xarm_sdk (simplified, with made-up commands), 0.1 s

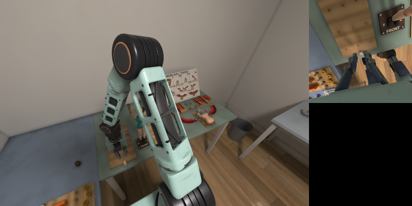R 374 141 87, -1 -1 -100, -3 -100 1, 26. Base. Camera -3 100 766, 70 -32 -64, -41 -91 0
arm.set_servo_cartesian([374.1, 140.7, 86.7, 179.5, 0.8, -1.9])
arm.set_gripper_position(160)
base.move(0.0, 0.0, 0.0)

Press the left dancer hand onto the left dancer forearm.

arm.set_servo_cartesian([372.2, 142.7, 78.2, 179.5, 0.8, 5.3])
